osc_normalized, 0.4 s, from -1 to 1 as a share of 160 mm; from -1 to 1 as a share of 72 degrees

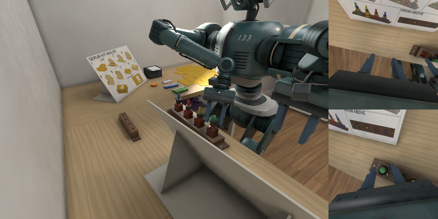R 295 122 95, 44 29 -85, 56 -83 0, 42. L 292 362 194, 1 0 -100, 0 -100 0, 47. Base. Camera 708 501 454, -41 -77 -49, -87 49 -4

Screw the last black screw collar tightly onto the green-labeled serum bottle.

[0.007, 0.001, 0.072, -0.062, 0.088, 0.000, 0.24, 0.000, 0.000, 0.000, 0.000, 0.000, 0.000, 0.14, 0.000, 0.000, 0.000]
